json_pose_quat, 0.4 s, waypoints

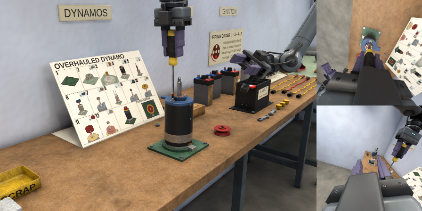R 389 57 275, 11 98 15, 85 -18 50, 44. L 558 167 313, -3 -3 -100, 100 -9 -3, 30. Base. Camera 143 942 427, 49 -82 -30, -86 -52 -1
{"right": {"position": [0.389, 0.057, 0.275], "rotation": [0.338, -0.355, -0.545, -0.680], "gripper": 0.044}, "left": {"position": [0.558, 0.167, 0.313], "rotation": [0.000, -0.738, -0.675, 0.019], "gripper": 0.030}, "base": [0.000, 0.000, 0.000]}

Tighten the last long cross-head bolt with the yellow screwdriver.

{"right": {"position": [0.389, 0.057, 0.276]}, "left": {"position": [0.557, 0.169, 0.310], "rotation": [0.008, -0.962, -0.274, 0.014], "gripper": 0.000}}
